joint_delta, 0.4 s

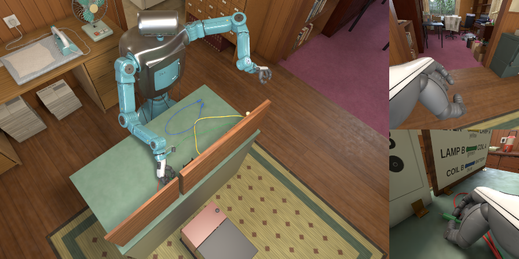R joints 36 25 -8 87 -2 -63 92, 676 -398 -1, 61 24 -75, 36 -93 0, 3, tips 18 33 106, 19 59 108, 6 43 74. L joints 125 58 -125 106 -139 83 -14, 625 442 160, 70 6 -71, 7 -100 -1, 14, tips 17 -26 107, 17 -68 108, 6 -43 75. Torso joints 203. Base. Camera 1052 -645 1294, -36 37 -86, 67 74 4

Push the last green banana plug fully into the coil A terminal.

R500500500500500500500497t500508496i502490496m500500498 L500500500500500500500501t500500500i500500500m500500499 B500500500
